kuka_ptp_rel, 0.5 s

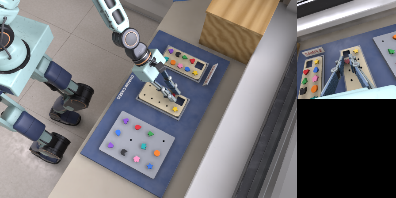R joints -57 42 -46 121 143 11 75, 598 102 51, 64 -9 -76, -14 -99 0, 20. Torso joints 299. Camera 672 -401 1098, -13 39 -91, 94 35 2

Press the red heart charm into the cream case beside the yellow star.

PTP_REL {A1 -0.20, A2 0.75, A3 -0.23, A4 0.08, A5 0.46, A6 0.65, A7 0.06}
GRIP(0.0)
